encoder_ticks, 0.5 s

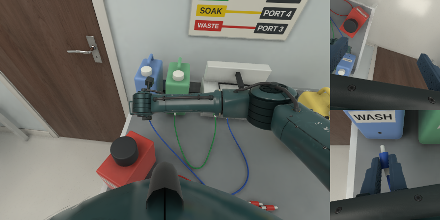R joints 72 3 -99 79 34 -71 -95, 548 69 98, 62 5 -78, 9 -100 1, 14. L joints 23 147 22 98 -21 115 -155, 206 286 616, 0 0 -100, 0 100 0, 110. Torso joints 504. Base. Head 0 48. Camera 108 0 580, 67 0 -74, 0 -100 0
2866,2081,927,2947,2434,1244,969,14,2307,3718,2295,3168,1809,3359,288,110,504,0,0,2048,2047,2594

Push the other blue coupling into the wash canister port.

2809,1936,935,2688,2416,1244,1034,0,2307,3718,2295,3168,1810,3359,288,110,504,0,0,2048,2048,2594
